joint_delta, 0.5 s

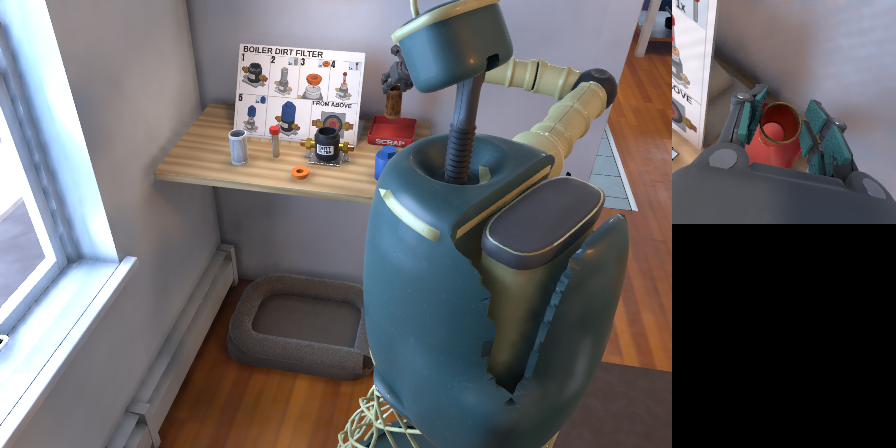R joints 143 85 43 119 50 72 69, 709 -609 185, 65 -39 -65, -52 -86 0, 52. Torso joints 607. Base. Camera -448 789 987, 57 -56 -60, -70 -71 0

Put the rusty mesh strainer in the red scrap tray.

R492502494502487493513490 B500500500
